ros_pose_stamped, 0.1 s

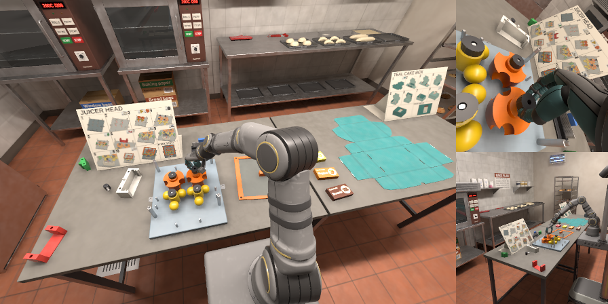R 502 191 109, 0 0 -100, 64 77 0, 24, tips 12 20 104, 18 57 105, 3 56 105. Base. Head -12 47. Camera 18 143 713, 67 -14 -73, -20 -98 0
pose: {position: {x: 0.5015, y: 0.1907, z: 0.1091}, orientation: {x: -0.343, y: -0.939, z: 0.001, w: 0.000}}
gripper: {position: 0.0245}
thumb: {thumb_x: 0.0125, thumb_y: 0.0195, thumb_z: 0.1039}
index: {index_x: 0.0180, index_y: 0.0569, index_z: 0.1052}
middle: {middle_x: 0.0030, middle_y: 0.0563, middle_z: 0.1048}
base: {forward: 0.0000, left: 0.0000, turn_left: 0.000}
head: {pan: -0.202, tilt: 0.819}

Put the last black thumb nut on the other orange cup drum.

pose: {position: {x: 0.5012, y: 0.1904, z: 0.0967}, orientation: {x: -0.343, y: -0.939, z: 0.001, w: 0.001}}
gripper: {position: 0.0096}
thumb: {thumb_x: 0.0133, thumb_y: 0.0292, thumb_z: 0.1023}
index: {index_x: 0.0170, index_y: 0.0506, index_z: 0.1032}
middle: {middle_x: 0.0032, middle_y: 0.0531, middle_z: 0.1038}
base: {forward: -0.0001, left: 0.0000, turn_left: 0.000}
